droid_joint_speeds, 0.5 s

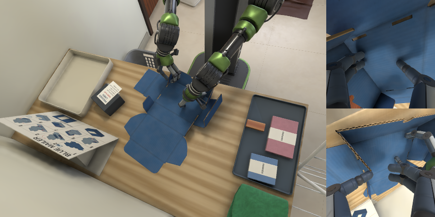R joints -22 -8 100 -23 -88 -48, 465 -90 83, 41 33 -85, 15 90 41, 29, tips 0 -24 129, 12 23 131, -12 23 131. L joints -17 6 74 26 -48 154, 501 31 19, -12 -13 -98, 81 -58 -3, 70, tips 0 44 144, 12 -43 145, -12 -43 145. Torso joints 761. Base. Camera 856 230 884, -28 -33 -90, -43 88 -19

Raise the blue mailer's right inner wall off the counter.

[0.04, -0.02, 0.06, 0.02, -0.01, -0.04, 0.76, 0.000, 0.000, 0.000, 0.000, 0.000, 0.000, 0.000, 0.000, 0.000, 0.00, 0.00, 0.00, 0.00, 0.00, 0.00, 0.42, 0.000, 0.000, 0.000, 0.000, 0.000, 0.000, 0.000, 0.000, 0.000, 0.000, 0.000, 0.000, 0.000]
